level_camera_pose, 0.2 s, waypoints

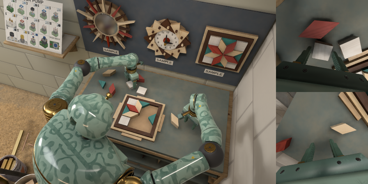R 293 1024 578, 0 100 0, -60 0 80, 47. L -33 1085 923, 0 100 0, 48 0 -88, 67. Base. Camera 1136, 1 79 61, 100 -1 0
R573756394500600500440500580047 L492771481500600500548500412067 B500500500

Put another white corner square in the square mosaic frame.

hold
